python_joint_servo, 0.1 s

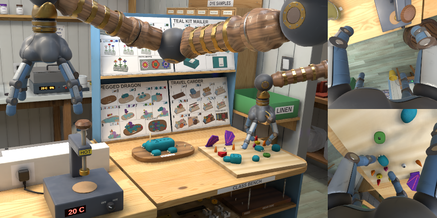R joints 103 73 -121 121 53 -78 38, 380 -542 932, -2 -10 -99, 99 -17 0, 58, tips 0 -38 179, 146 0 157, 0 39 179, -144 0 160. L joints -24 76 70 98 -77 -111 21, 675 449 1258, 0 0 -100, 0 -100 0, 195, tips 0 110 179, 110 0 179, 0 -110 179, -110 0 179. Torso joints 522. Base. Camera -66 1056 1490, 51 -82 -26, -84 -54 4
right.servo_j([1.805, 1.270, -2.114, 2.116, 0.926, -1.363, 0.666])
right.gripper.move(0.058)
right.move_thumb(0.000, -0.038, 0.179)
right.move_index(0.146, 0.000, 0.157)
right.move_middle(0.000, 0.039, 0.179)
right.move_ring(-0.144, 0.000, 0.160)
left.servo_j([-0.412, 1.318, 1.224, 1.707, -1.350, -1.939, 0.361])
left.gripper.move(0.195)
left.move_thumb(0.000, 0.110, 0.179)
left.move_index(0.110, 0.000, 0.179)
left.move_middle(0.000, -0.110, 0.179)
left.move_ring(-0.110, 0.000, 0.179)
torso.move(0.522)
base.move(0.000, 0.000, 0.000)

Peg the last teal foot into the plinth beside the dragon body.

right.servo_j([1.761, 1.307, -2.175, 2.085, 0.925, -1.280, 0.699])
right.move_thumb(0.000, -0.037, 0.179)
right.move_index(0.146, 0.000, 0.158)
right.move_middle(0.000, 0.038, 0.179)
right.move_ring(-0.146, 0.000, 0.157)
